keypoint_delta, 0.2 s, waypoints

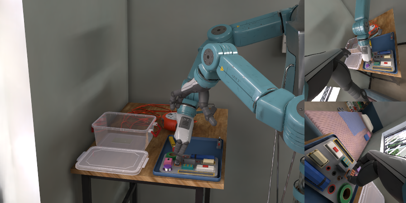R 90 555 1163, -20 97 17, -20 13 -97, 11, tips 15 28 124, 16 63 125, 7 44 63. L 118 374 1031, 0 100 0, 56 0 -83, 96, tips 15 36 106, 21 -129 107, 4 -130 108. Base. Camera 598, 0 30 95, 100 -1 0

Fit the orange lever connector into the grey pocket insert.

R501503500496501489501499510t501515496i502487496m500500500 L500500500t500500501m500500500
